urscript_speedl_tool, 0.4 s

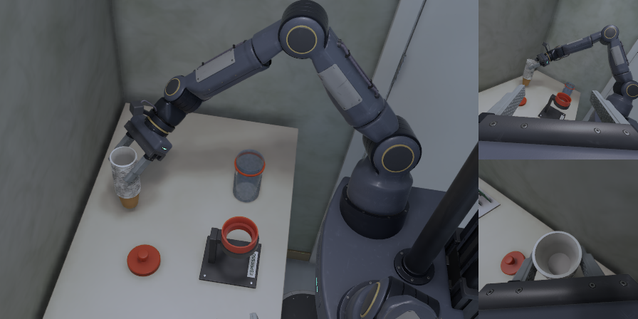R -201 1004 777, -61 63 -47, -60 0 80, 61. L 27 853 334, -16 7 98, 94 -28 17, 110. Base. Camera 1968, 5 78 63, 100 -7 0

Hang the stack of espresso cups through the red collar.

speedl(in_tool([0.074, -0.139, -0.135, 0.18, 0.00, -0.15]), a=5) # right
rq_move(119) # right
speedl(in_tool([0.000, 0.001, 0.000, 0.00, 0.00, 0.00]), a=5) # left
rq_move(0) # left
set_base([0.000, 0.000, 0.000])
